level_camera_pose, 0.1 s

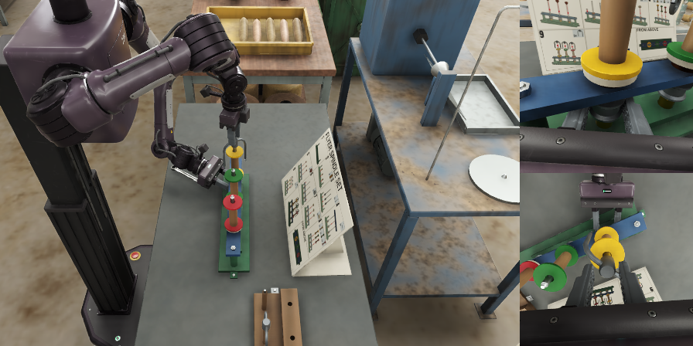R -63 853 981, -1 100 0, 30 0 95, 30. L -63 1066 981, 89 24 -38, -39 0 -92, 37. Base. Camera 1124, 1 72 70, 100 -2 0
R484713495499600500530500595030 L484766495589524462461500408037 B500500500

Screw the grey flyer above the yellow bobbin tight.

R484713495499600500530500595000 L484767495589525462461500408001
